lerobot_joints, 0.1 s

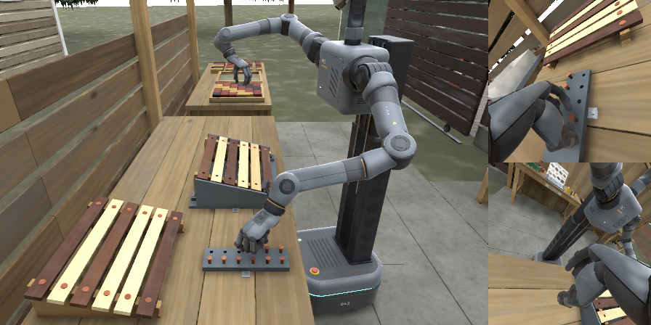R joints 101 98 -103 97 139 -104 -124, 418 -420 291, 0 1 -100, -77 64 1, 43, tips 17 17 124, 26 77 125, 6 76 125, -15 77 121. L joints 0 58 -16 91 30 -49 48, 546 520 21, 0 -1 -100, -90 -44 0, 10, tips 18 -28 108, 26 -65 109, 6 -44 74, -13 -40 66. Torso joints 707. Base. Camera 692 1239 702, -15 -87 -47, -99 17 -1
{"right_j1.pos": 100.6, "right_j2.pos": 98.1, "right_j3.pos": -103.0, "right_j4.pos": 97.5, "right_j5.pos": 138.7, "right_j6.pos": -104.1, "right_j7.pos": -123.7, "right_grip.pos": 45, "right_thumb_x.pos": 16.7, "right_thumb_y.pos": 17.3, "right_thumb_z.pos": 123.8, "right_index_x.pos": 26.2, "right_index_y.pos": 76.6, "right_index_z.pos": 124.6, "right_middle_x.pos": 5.6, "right_middle_y.pos": 76.4, "right_middle_z.pos": 124.5, "right_ring_x.pos": -15.2, "right_ring_y.pos": 76.5, "right_ring_z.pos": 121.2, "left_j1.pos": 0.5, "left_j2.pos": 58.4, "left_j3.pos": -16.0, "left_j4.pos": 90.6, "left_j5.pos": 30.3, "left_j6.pos": -48.9, "left_j7.pos": 48.2, "left_grip.pos": 10, "left_thumb_x.pos": 17.6, "left_thumb_y.pos": -27.7, "left_thumb_z.pos": 108.0, "left_index_x.pos": 25.6, "left_index_y.pos": -64.9, "left_index_z.pos": 109.4, "left_middle_x.pos": 5.6, "left_middle_y.pos": -43.6, "left_middle_z.pos": 74.5, "left_ring_x.pos": -13.1, "left_ring_y.pos": -40.4, "left_ring_z.pos": 66.3, "t1.pos": 706.7, "forward.pos": 0.0, "left.pos": 0.0, "turn_left.pos": 0.0}

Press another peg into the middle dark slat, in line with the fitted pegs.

{"right_j1.pos": 100.6, "right_j2.pos": 98.1, "right_j3.pos": -103.0, "right_j4.pos": 97.5, "right_j5.pos": 138.7, "right_j6.pos": -104.1, "right_j7.pos": -123.8, "right_grip.pos": 44, "right_thumb_x.pos": 16.7, "right_thumb_y.pos": 17.4, "right_thumb_z.pos": 123.8, "right_index_x.pos": 26.2, "right_index_y.pos": 76.8, "right_index_z.pos": 124.6, "right_middle_x.pos": 5.6, "right_middle_y.pos": 76.5, "right_middle_z.pos": 124.5, "right_ring_x.pos": -14.9, "right_ring_y.pos": 76.1, "right_ring_z.pos": 121.1, "left_j1.pos": 0.5, "left_j2.pos": 58.2, "left_j3.pos": -16.2, "left_j4.pos": 90.3, "left_j5.pos": 30.0, "left_j6.pos": -48.7, "left_j7.pos": 48.2, "left_grip.pos": 11, "left_thumb_x.pos": 17.7, "left_thumb_y.pos": -27.6, "left_thumb_z.pos": 108.0, "left_index_x.pos": 25.9, "left_index_y.pos": -65.0, "left_index_z.pos": 109.7, "left_middle_x.pos": 5.6, "left_middle_y.pos": -43.7, "left_middle_z.pos": 74.0, "left_ring_x.pos": -13.3, "left_ring_y.pos": -40.3, "left_ring_z.pos": 65.6, "t1.pos": 706.7, "forward.pos": 0.0, "left.pos": 0.0, "turn_left.pos": 0.0}
